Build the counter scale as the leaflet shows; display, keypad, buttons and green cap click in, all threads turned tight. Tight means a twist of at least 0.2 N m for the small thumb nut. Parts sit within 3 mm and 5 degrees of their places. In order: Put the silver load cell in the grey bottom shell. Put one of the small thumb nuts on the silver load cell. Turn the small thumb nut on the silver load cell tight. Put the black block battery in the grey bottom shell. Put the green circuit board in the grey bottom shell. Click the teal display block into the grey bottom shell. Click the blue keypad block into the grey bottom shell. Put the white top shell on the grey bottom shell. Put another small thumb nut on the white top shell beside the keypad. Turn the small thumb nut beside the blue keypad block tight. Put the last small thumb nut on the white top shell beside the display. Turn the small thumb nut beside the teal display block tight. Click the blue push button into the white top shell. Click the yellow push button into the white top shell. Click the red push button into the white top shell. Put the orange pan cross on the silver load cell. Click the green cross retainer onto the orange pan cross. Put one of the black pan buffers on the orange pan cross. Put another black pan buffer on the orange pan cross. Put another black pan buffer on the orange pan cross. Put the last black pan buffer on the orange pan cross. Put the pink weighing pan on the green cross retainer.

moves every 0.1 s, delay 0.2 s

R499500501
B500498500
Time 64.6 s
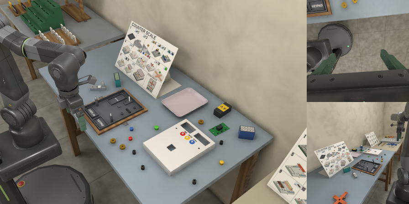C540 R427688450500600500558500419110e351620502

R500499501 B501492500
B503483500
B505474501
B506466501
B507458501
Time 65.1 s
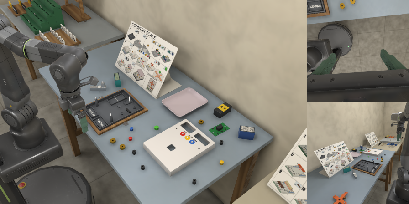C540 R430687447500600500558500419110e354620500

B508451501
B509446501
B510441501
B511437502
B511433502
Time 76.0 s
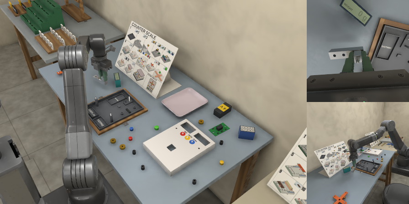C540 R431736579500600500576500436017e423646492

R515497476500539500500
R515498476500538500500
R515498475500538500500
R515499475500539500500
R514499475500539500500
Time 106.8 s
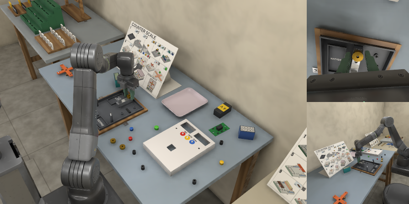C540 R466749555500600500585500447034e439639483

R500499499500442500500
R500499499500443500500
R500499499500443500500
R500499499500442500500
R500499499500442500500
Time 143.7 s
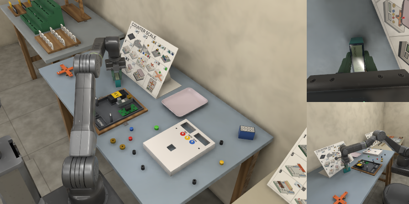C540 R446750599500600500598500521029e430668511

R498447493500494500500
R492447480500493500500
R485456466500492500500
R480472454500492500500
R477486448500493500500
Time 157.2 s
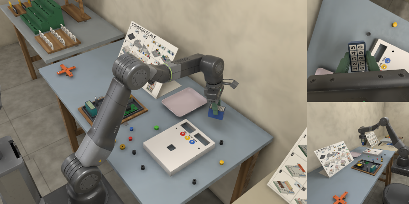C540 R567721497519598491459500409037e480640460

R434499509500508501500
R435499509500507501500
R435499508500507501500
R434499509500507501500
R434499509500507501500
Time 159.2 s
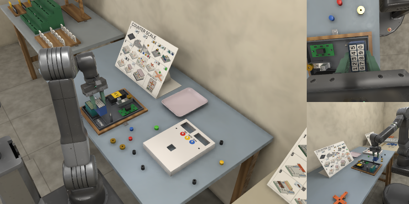C540 R433731515513598482419500442037e425622447

R500519500
R500508500
hold
hold
hold
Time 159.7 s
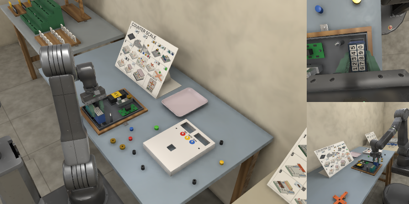C540 R431743516512598483418500442037e422625456

hold
hold
R502500499
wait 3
R500503498
R501506497
R501507498
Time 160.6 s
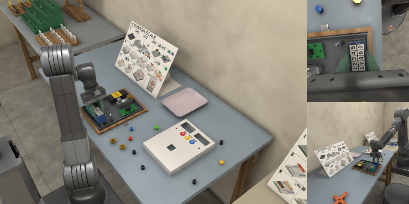C540 R431743516512598483418500442037e422625456

R501505499
R500505499
R500504499
R501504499
R501504499
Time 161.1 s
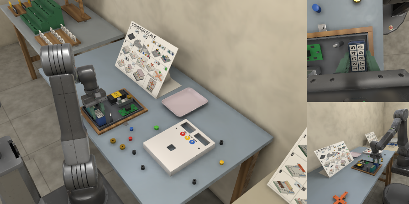C540 R431746516512598483418500442037e422626458

hold
hold
hold
R500501499
R500503499
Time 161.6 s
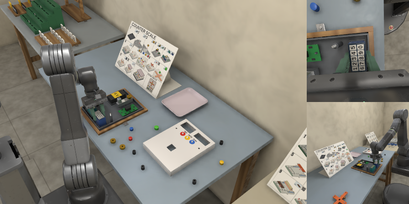C540 R432748515512598483418500442037e422627459

R500505499
R500509499
R500512499
R501514499
R501514499500500501500
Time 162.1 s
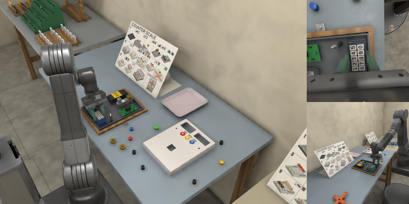C540 R431748515513598483418500442037e422627460

R500513499
R500509499
R500505499
R500504499
hold
hold
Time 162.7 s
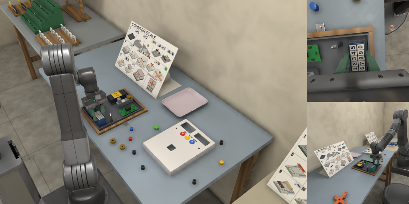C540 R432748515512598483418500442037e422627459

R500501499
R500499499
R500498499
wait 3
R500499499500500500510
hold
hold
R500500500
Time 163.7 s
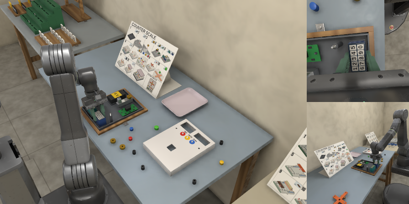C540 R432748515513598483418500442037e422627459

R500499500
R500489499
R503477498
R518470493501500501500
R535469489502499502500
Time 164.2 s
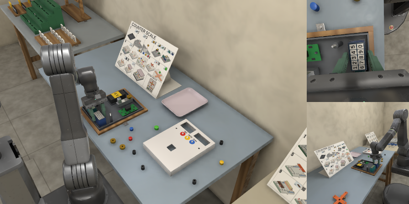C540 R431747516512598483418500442047e422626458

R549479484503499502500
R556491482503500502480
R558498481503500502500
R559500481503499502500
R559501480502499501500
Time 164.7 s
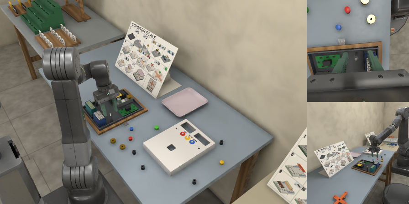C540 R450735510509599487419500442047e430622445

R560501480502499501500
R560500481503499501500
R559500481503500501500
R559501481503500501500
R560501481502499501500
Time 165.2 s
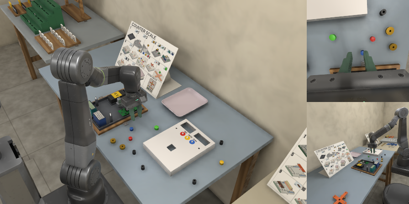C540 R482735500505600492420499440027e438622442

R560501481502499501500
R559500481503500502500
R559501480503500502500
R557503481502499501500
R549507484501499500500
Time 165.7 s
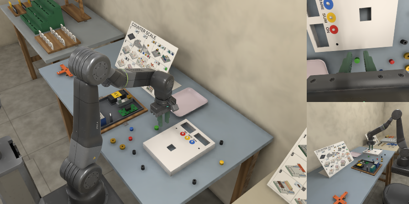C540 R513735490501600497420500440027e451624445

R538510487
R523512492
R511511496
R503507499
hold
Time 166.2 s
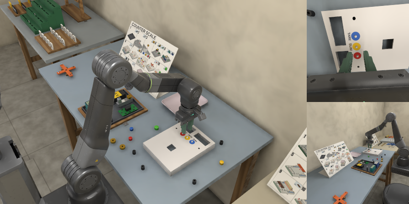C540 R536739483500600500420500439027e467630449

hold
hold
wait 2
R498499500
hold
hold
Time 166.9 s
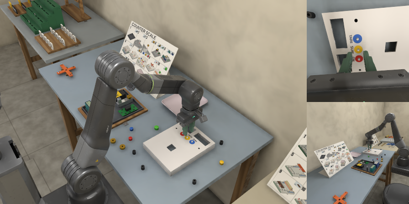C540 R537741483500600499420500439027e468630450

hold
R499507499501501500500
R499514499
R500518499500501500500
R500516499
R499511499
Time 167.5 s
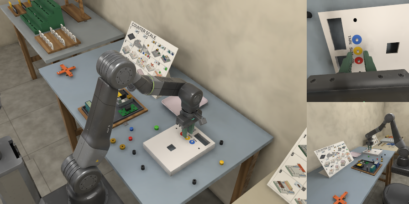C540 R537745483500600500420500440027e469631450

R499506499
hold
hold
R499500500500500500473
hold
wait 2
